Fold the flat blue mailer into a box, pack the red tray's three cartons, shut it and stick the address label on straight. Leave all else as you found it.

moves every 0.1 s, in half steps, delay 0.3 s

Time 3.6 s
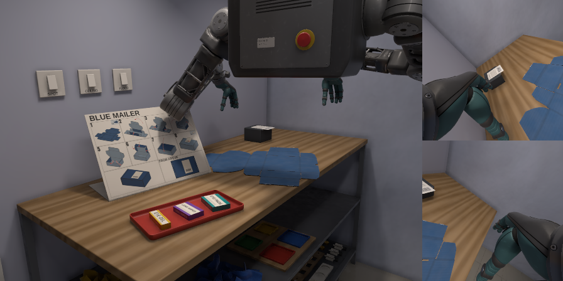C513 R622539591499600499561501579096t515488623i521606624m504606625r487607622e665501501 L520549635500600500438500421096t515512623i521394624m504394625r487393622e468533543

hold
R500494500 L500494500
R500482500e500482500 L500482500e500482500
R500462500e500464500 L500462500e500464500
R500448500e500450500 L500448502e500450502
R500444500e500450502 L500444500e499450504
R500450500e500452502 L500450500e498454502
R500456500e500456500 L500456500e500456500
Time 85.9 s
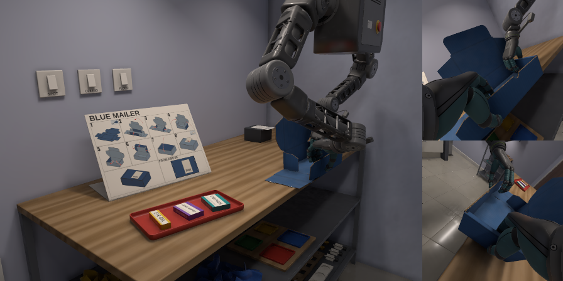C513 R619596591507599508438510422004t514539624i516558625m504558624r488558621e689505661 L602590539498592540540537416044t515482624i521424625m504424625r488423622e539511469

Rt500499500i499501500m500501500r500501500 L482496471
Rt500497500i499503500m500503500r500503500 L474496471
Rt500496500i498505500m500505500r500505500 L472496473
Rt501481500i500518500m500517501r500517500 L474494475
Rt501469499i500526500m500523501r500523501 L476496474
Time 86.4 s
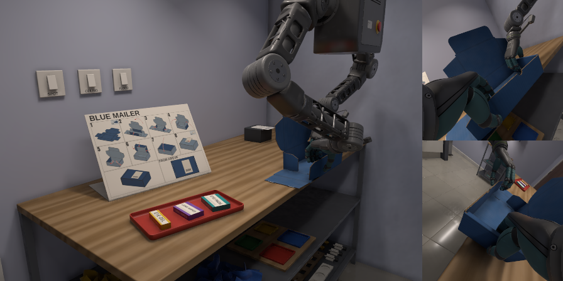C513 R619596591507600508438510422007t514537624i516559625m504559624r488559621e689505661 L599589533499592540538537415044t515482624i521424625m504424625r488423622e537507466

R500500498t501463500i502532501m500534501r500530501 L484498483
R501500496t500468499i501530499m501528501r500526501
R501498496i502518498m501517499r500519499
R501498494i504508498m500509499r500511499
R499498494r500507499
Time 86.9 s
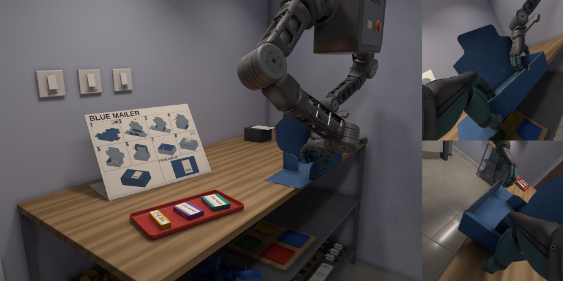C513 R618597591506600508438510422076t515502625i517592626m503592626r488589623e689506661 L594588528499592540538537415044t515482624i521424625m504424625r488423622e533501463

R499500494t500499500m500503500
R501500494498502502500
R501500494r500501500
R501498494
R499498496
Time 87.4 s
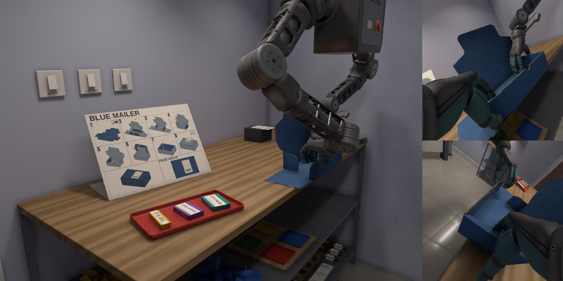C513 R618596590506600508438510422096t515488623i521601626m504606625r487606621e689506660 L594588528499592540538537415044t515482624i521424625m504424625r488423622e533501463

R499498494
R501500494
R501498494
R501498496498500500500
R499498494
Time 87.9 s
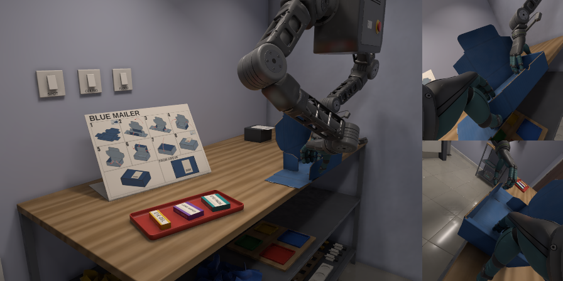C513 R619596588506600507437509423096t515488623i521601626m504606625r487607621e690507659 L594588528499592540538537415044t515482624i521424625m504424625r488423622e533501463

R499500494
R499500494
R501500494
R501498496
R501498494498500502500
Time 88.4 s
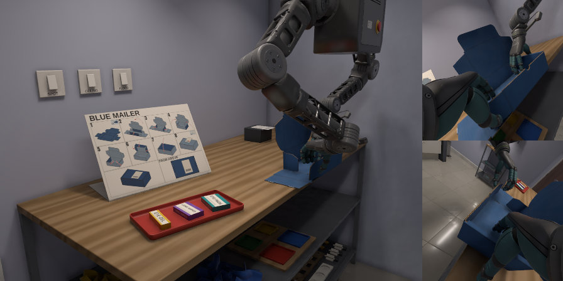C513 R618596587505600506437508423096t515488623i521601626m504606625r487607621e690507659 L594588528499592540538537415044t515482624i521424625m504424625r488423622e533501463

R501498494
R501500494
hold
R499500496
R500506498
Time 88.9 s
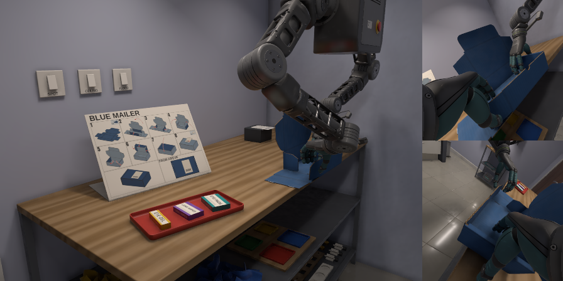C513 R619595585504600506437507423096t515488623i521601626m504606625r487607621e690507658 L594588528499592540538537415044t515482624i521424625m504424625r488423622e533501463

R502514498
R500518500
R500518500
R498516500
R500520502
